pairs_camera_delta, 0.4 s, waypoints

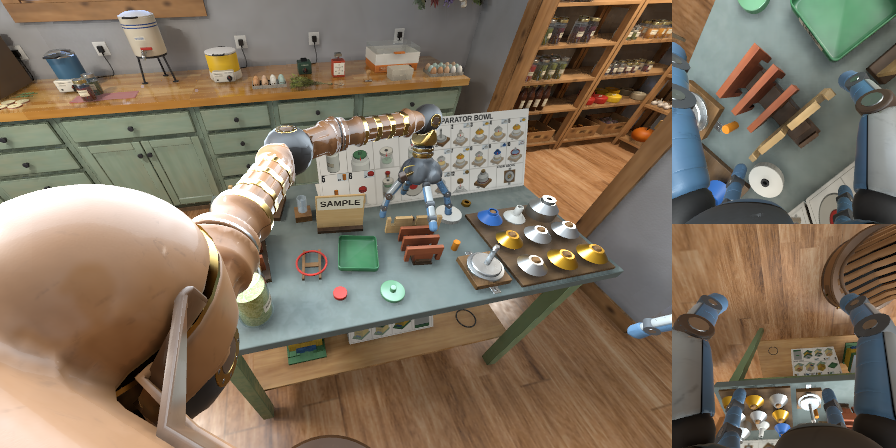R 607 229 422, 0 72 70, -79 -42 44, 195, tips 0 -110 179, 109 0 179, 0 109 179, -109 0 179. L 260 -39 894, 2 90 44, -100 5 -5, 195, tips 0 107 179, 146 0 157, 0 -107 179, -145 0 158. Base. Head 37 44. Camera 690, 0 -72 -70

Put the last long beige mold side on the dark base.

R: position x=+0 y=+0 z=+0 ring ring_x=+0 ring_y=+0 ring_z=+0 | L: position x=+1 y=+13 z=+13 rotation rx=+0.1 ry=+0.0 rz=+0.0 thumb thumb_x=+0 thumb_y=+0 thumb_z=+0 index index_x=+0 index_y=+0 index_z=+0 middle middle_x=+0 middle_y=+0 middle_z=+0 ring ring_x=+0 ring_y=+0 ring_z=+0 | base forward=+0 left=+0 turn_left=+0.0
